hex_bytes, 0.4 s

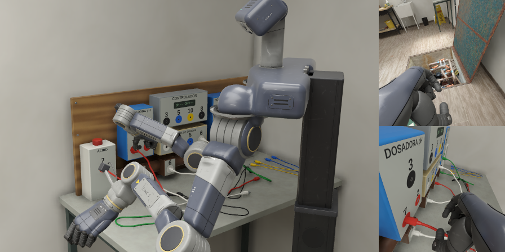R -175 564 1742, -17 90 40, 84 -8 54, 13, tips 17 28 106, 17 67 108, 6 44 73, -10 40 64, -21 40 58. L -287 629 1120, -33 91 27, 68 2 73, 12, tips 17 -27 106, 17 -66 108, 7 -43 74, -10 -40 66, -21 -39 60. Base. Camera 769, 0 26 97, 100 -1 0

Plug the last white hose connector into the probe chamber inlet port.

75281A776800800800DE78008008008008008008008008008017FB80D8008008007FB7FB7FF800800800DDB800800800800800800800800800800800800800800800800800800
